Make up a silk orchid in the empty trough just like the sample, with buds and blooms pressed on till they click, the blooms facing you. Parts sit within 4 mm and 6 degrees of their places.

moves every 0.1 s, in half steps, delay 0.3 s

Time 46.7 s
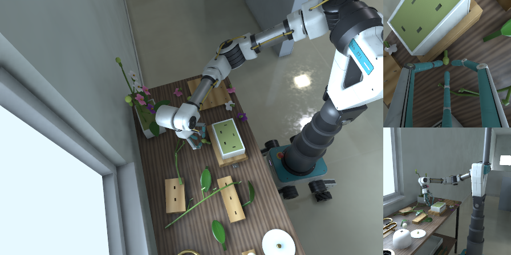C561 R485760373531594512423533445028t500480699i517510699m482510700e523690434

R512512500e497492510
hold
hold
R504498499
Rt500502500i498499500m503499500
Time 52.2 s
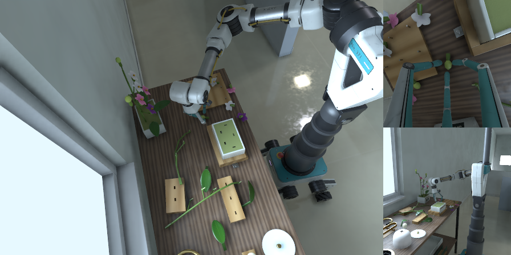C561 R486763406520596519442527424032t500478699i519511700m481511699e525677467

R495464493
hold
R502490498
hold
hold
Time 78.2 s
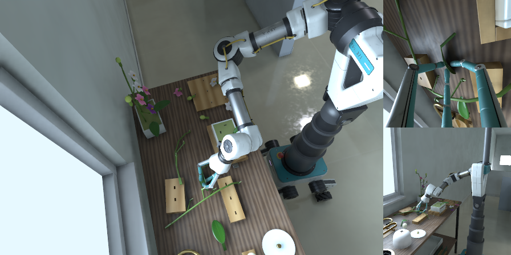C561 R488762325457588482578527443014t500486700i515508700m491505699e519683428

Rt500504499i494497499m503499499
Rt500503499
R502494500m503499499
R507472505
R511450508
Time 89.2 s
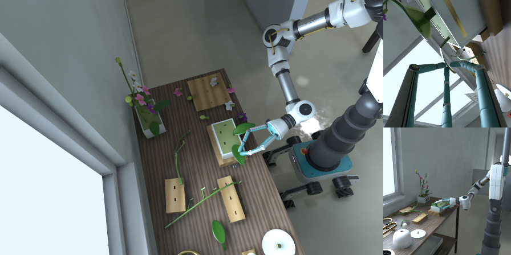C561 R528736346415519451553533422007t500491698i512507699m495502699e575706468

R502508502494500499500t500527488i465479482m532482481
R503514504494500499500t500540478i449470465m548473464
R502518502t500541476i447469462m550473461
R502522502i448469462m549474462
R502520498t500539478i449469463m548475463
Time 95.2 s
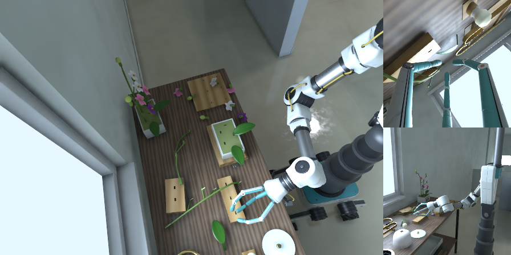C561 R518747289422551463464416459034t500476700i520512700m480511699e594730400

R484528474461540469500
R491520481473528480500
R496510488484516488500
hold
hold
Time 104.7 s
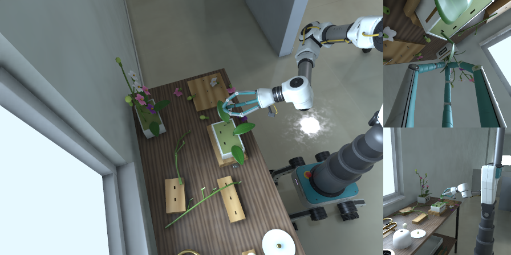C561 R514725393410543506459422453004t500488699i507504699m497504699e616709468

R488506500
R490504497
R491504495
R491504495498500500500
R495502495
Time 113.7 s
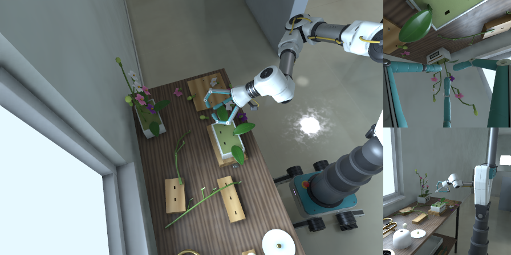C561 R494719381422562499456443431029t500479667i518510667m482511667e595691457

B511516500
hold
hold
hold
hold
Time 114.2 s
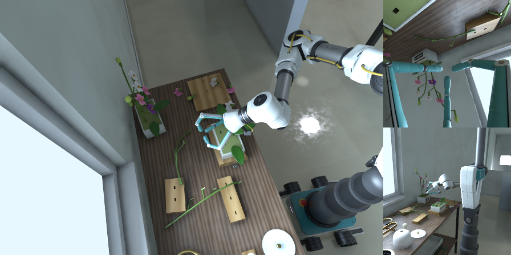C561 R486719359422562500456444430025t500481667i516510667m484509667e589689438

hold
hold
hold
hold
hold
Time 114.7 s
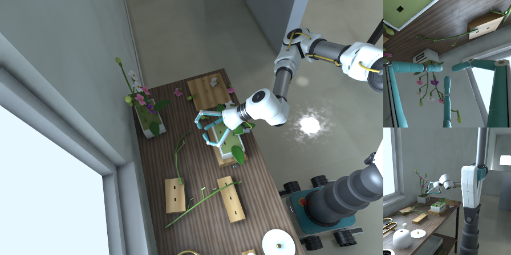C561 R486719362422562499456443431025t500481668i516510667m484509667e589689438

hold
R494504473518486483500
R486512445533472465500
R479516420544460451500
R479520410545454447500
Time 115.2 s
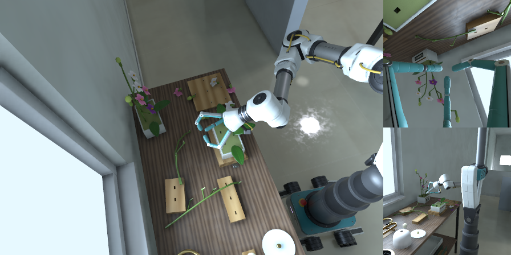C561 R486719360421562499456443431025t500481668i516510667m484509667e588690437

R482520402543448445500
R485524393539446444500
R486532385533444445500
R489540378527442446500
R491548378519440447500
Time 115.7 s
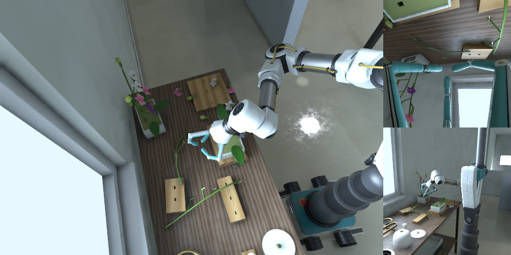C561 R484725346444583501465478409025t500481668i516510667m484509667e567691421

R491554380514438445500
R490562384509436446500
R489564391505436447500
R488562403501442451500
R490554417498450458500
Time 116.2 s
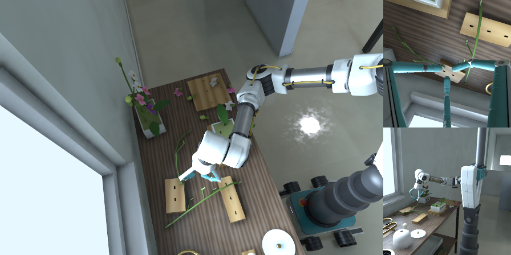C561 R483735322481598503504504400025t500481668i516510667m484509667e547687393

R493540436496462468500
R498528456497472478500
R501514476
hold
R502500498498498500500
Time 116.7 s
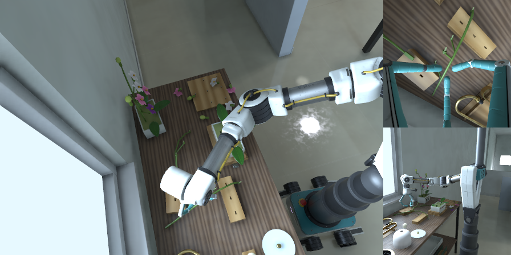C561 R482748302515599503544496410025t500481668i516510667m484509667e538682363

hold
hold
hold
hold
hold
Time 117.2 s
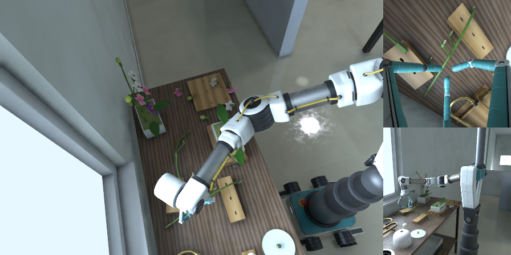C561 R482750299520598503550493413025t500481668i516510667m484509667e538681357

hold
hold
hold
hold
hold
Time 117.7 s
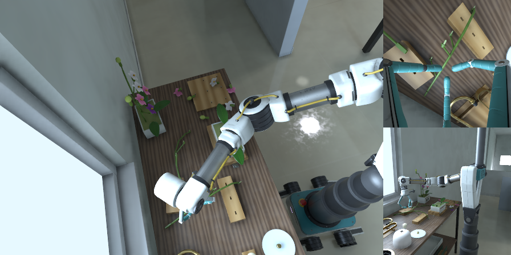C561 R482750299520598503550493413025t500481668i516510667m484509667e538681358

R508514501502500500500
R515528504
R519538505
R519536507
R519532505
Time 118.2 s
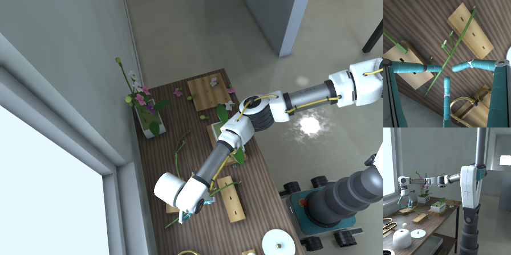C561 R482751299520598503549493413025t500481668i516510667m484509667e538681357

R515526506
R511520505
R508514503
R506508501
hold
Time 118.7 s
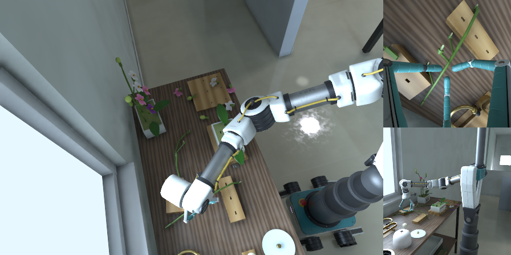C561 R486759300520598504550493413025t500481668i516510667m484509667e540686360

hold
Rt500503500i498498500m502499500
Rt500505500i496497500m504498500
Rt500505500
Rt500505500i496498500m504498500
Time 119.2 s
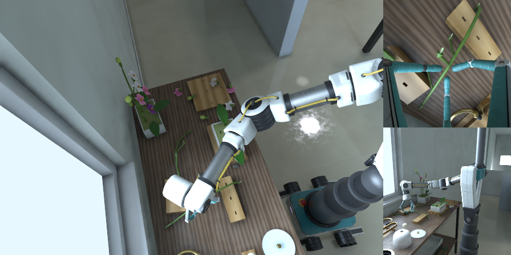C561 R486761301520598504549493413025t500481668i516510667m484509667e540687361

Rt500505500i496498500m504498500
Rt500505500i496498500m504498500
Rt500501500i496497500m504497500
Ri496497500m499500500
Ri495497500
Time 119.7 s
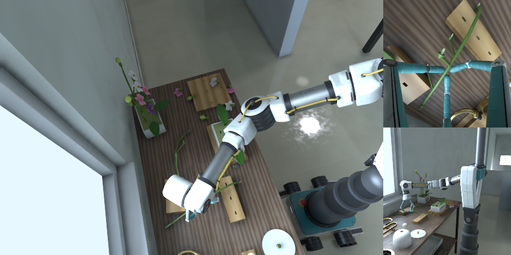C561 R486761301520598504549493413011t500489668i511506668m490506667e540687361

Ri495497499
Ri495496499
Rt500503498i498498498m503498499
Rt500506496i497497496m506497497
Rt500509495i494495495m508495496
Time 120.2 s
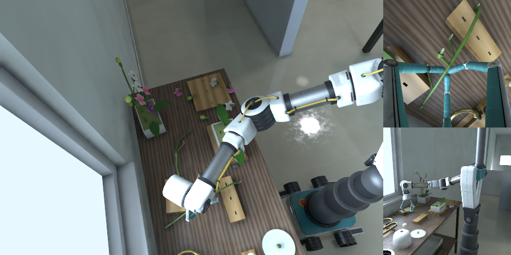C561 R486761301520598504549493413009t500488668i506505668m490506667e540687361

R504492499t500508496m505496497
R502472498i495494496
R500450498i494494496m504497497
R498432498
R500430498502500500500
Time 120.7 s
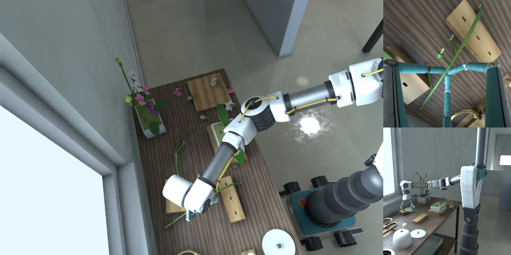C561 R486761301520598504549493413004t500490667i504505667m494505666e540687361

R502438498e486466504
R502452498e486466504
R502472500e491474505
R502486500e496486501
R502494500
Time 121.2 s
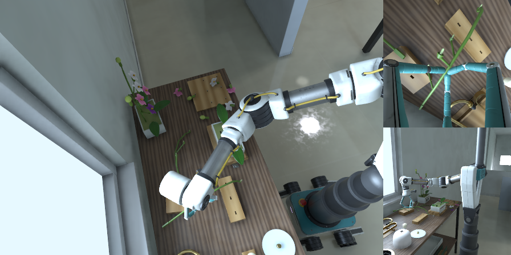C561 R486749301520598504549494413003t500490667i504505667m494505665e538682362

hold
hold
hold
hold
R504498497
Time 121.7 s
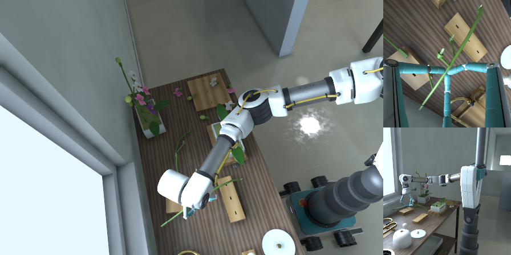C561 R486746301520598504549494413003t500490667i504505667m494505665e537679363

hold
hold
R519460507490518497500e497484551
R536426515479538495500e502478597
R546396526471550494500e504464631
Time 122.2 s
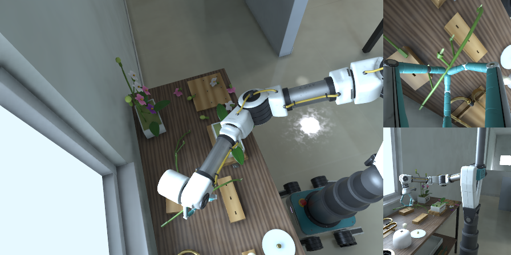C561 R486746301520598504549494413003t500490667i504505667m494505665e537679363

R553394529470552490500e514470627
R546410522474546488500
R536430515480536489500
R523458507
hold
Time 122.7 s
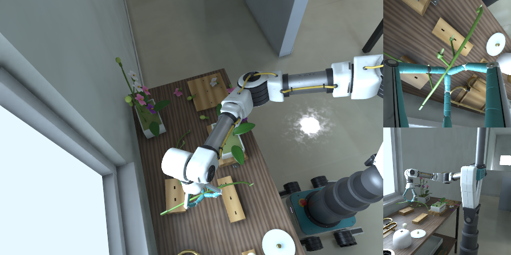C561 R492732303521597486527481406003t500490667i504505667m494505665e538675381

R506492497498502498500
R502496498
hold
hold
B499497500
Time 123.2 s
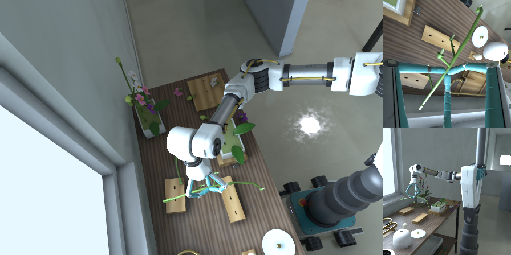C561 R497723304523594474511471405003t500490667i504505667m494505665e540674390

B496486500
B493470500
B489456500
B487447500
B487446500
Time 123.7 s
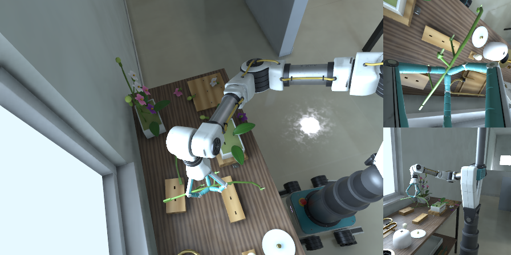C561 R497723305523594474511471405003t500490667i504505667m494505665e541674393

B488451500
B490462500
B493476500
B497491500
hold
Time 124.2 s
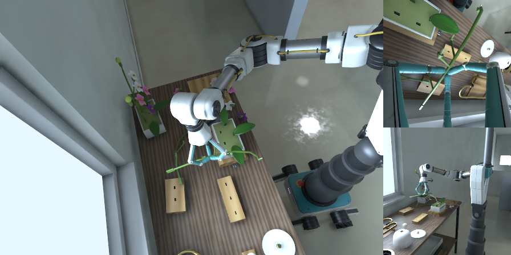C561 R498723336523594473511470405003t500490667i504505667m494505665e543674421

hold
hold
hold
hold
hold
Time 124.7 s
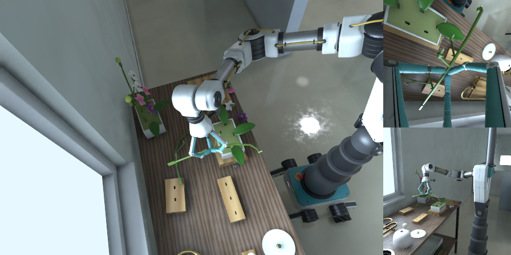C561 R499723339523594474511471405003t500490667i504505667m494505665e542674425

hold
hold
hold
hold
hold
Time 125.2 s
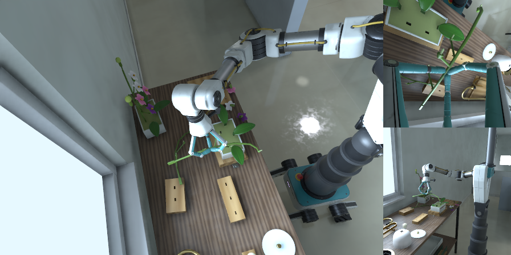C561 R499723341523594474511471405003t500490667i504505667m494505665e543674427

hold
R521472509489520492500
R539446519477540483500
R553430529470554474500
R559430532466556471500
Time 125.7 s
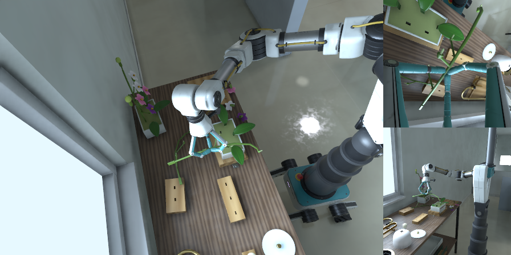C561 R499723341523594474511471405003t500490667i504505667m494505665e543674427

R559438530465556465500
R559448528466554462500
R560460528466552458500
R560468526466548456500
R562476526465546452500
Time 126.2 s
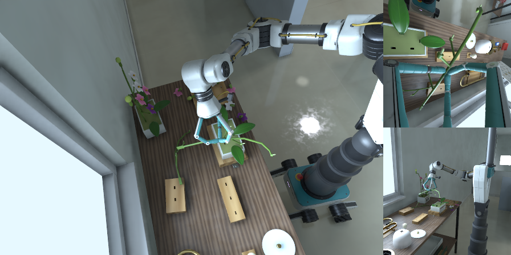C561 R508711344524582448473454415003t500490667i504505667m494505665e553676446

R560480526465542450500e594496590
R558486524467538450500
R554490523467534454500
R547500516472526460500
R538508513477520469500
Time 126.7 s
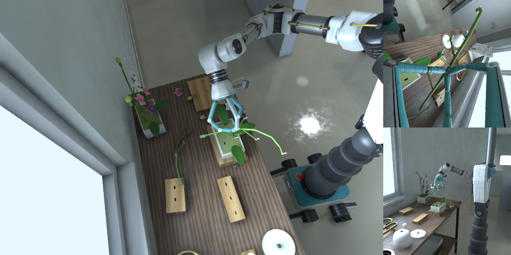C561 R521703348523558422432452445003t500490667i504505667m494505665e571679466

R525518507485512478500
R515522504492506487500
R508520499
R504516497
hold
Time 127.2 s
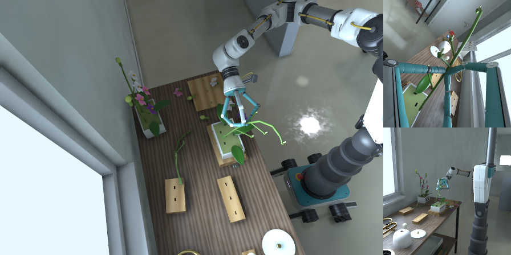C561 R529702352519536409412466468003t500490667i504505667m494505665e585677477

R504504497500500500500
hold
hold
hold
hold
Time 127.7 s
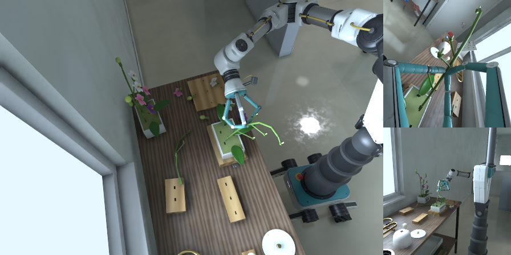C561 R530705352519534408410468469003t500490667i504505667m494505665e586678477

hold
R502498500
hold
hold
hold
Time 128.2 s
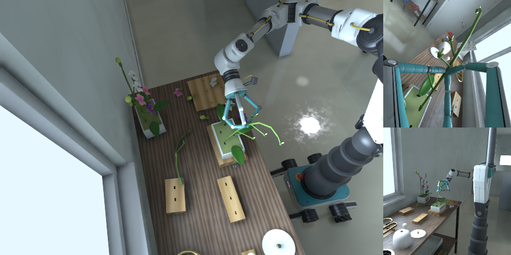C561 R530705352519533408410468469003t500490667i504505667m494505665e586678477

hold
hold
hold
hold
hold
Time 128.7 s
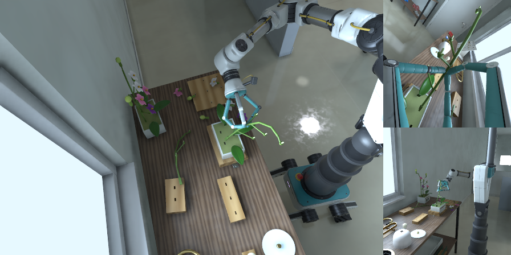C561 R530705352519533408410468469003t500490667i504505667m494505665e586678477

hold
R499500496
R497504496498500500500
R497508494
R497508494498500498500
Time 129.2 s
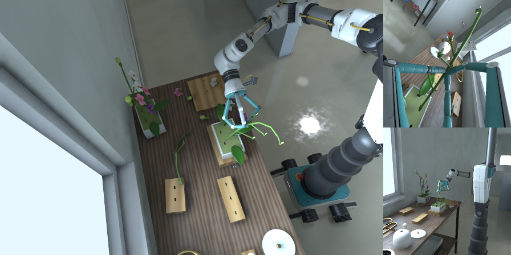C561 R530705352519533408410468469003t500490667i504505667m494505665e586678477

R499506494
R499504496498500500500
R499504496
hold
R499502496
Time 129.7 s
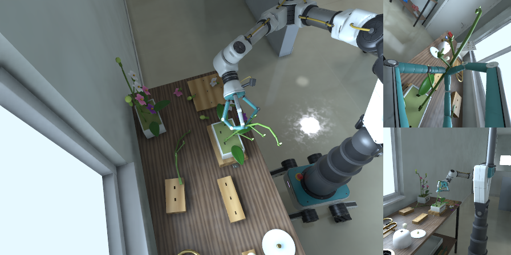C561 R529707351520532407410468470003t500490667i504505667m494505665e586680476

R502502498
R502502498
R502502498
R501502496
R501502496
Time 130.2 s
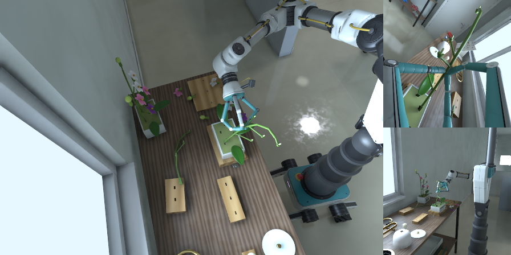C561 R529708351520532407410467470003t500490667i504505667m494505665e586680476

R501502496
hold
R502498498
hold
hold
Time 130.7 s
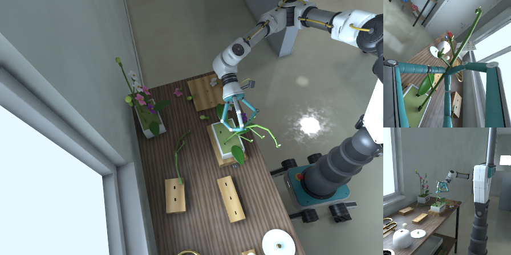C561 R529708351520532407410467470003t500490667i504505667m494505665e586681475

hold
hold
hold
hold
R502498500500498500500
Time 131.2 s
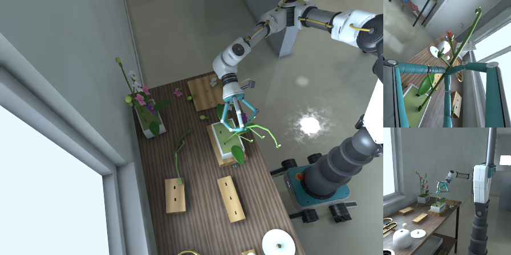C561 R529708351519532407410467470003t500490667i504505667m494505665e585681475

R504496499
R504496497500498498500
R507496493
R509498491
R511498490
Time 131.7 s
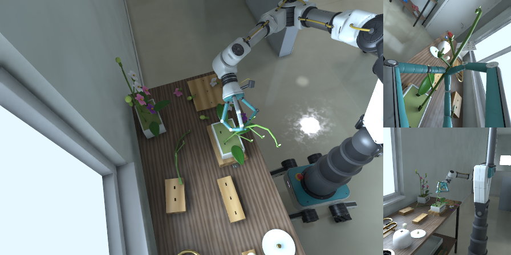C561 R529708351520532407411467469003t500490667i504505667m494505665e585681475

R507498493500500498500
R500496498499500496500
R492496499497500492500
R488494502497500492500
R488494502497500490500
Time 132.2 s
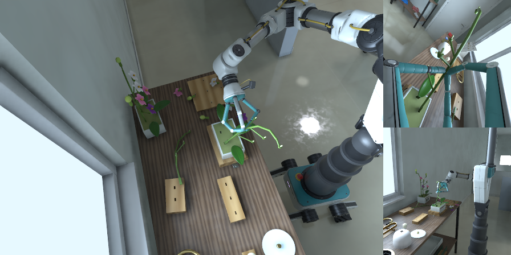C561 R530708350521531407410468469003t500490667i504505667m494505665e585681475

R488494502499500492500
R490494501499500490500
R488494502499500490500
R488496502497500490500
R488496502497500492500
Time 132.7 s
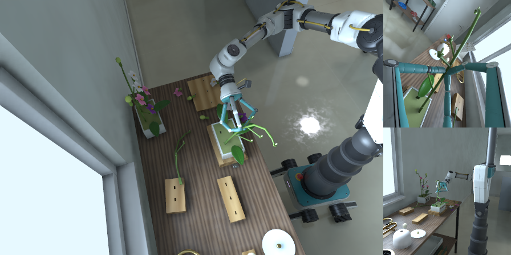C561 R527708350523528407409473470003t500490667i504505667m494505665e584683473

R488496502497500492500
R488496502499500490500
R488496502499500490500
R488496502499500490500
R488496504497500492500
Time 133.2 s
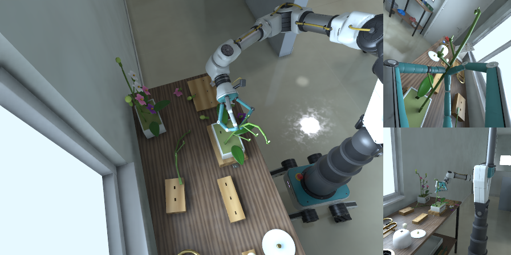C561 R524707351524525406407479470003t500490667i504505667m494505665e582685471

R488496502497500492500
R488496502497500492500
R492496501499500492500
R496498501
hold
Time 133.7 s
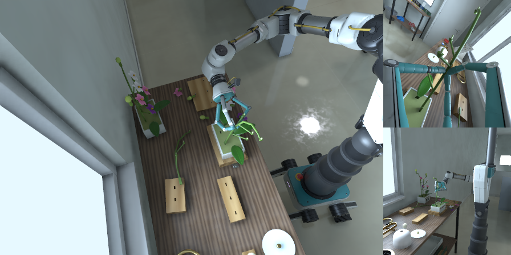C561 R521706352526521406406485470003t500490667i504505667m494505665e580686469

hold
hold
R500498498
R494498501499500496500
R490498501499500494500
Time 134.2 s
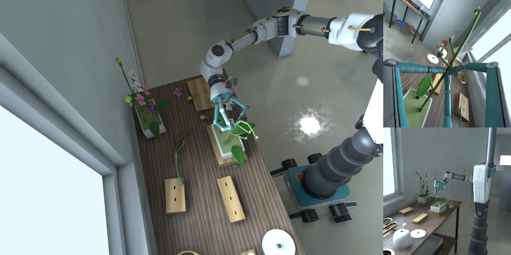C561 R520706352527520406405488470003t500490667i504505667m494505665e579687468

R488500502497502492500
R490498501497502492500
R488498502497502492500
R488498502499500492500
R488500502499500492500
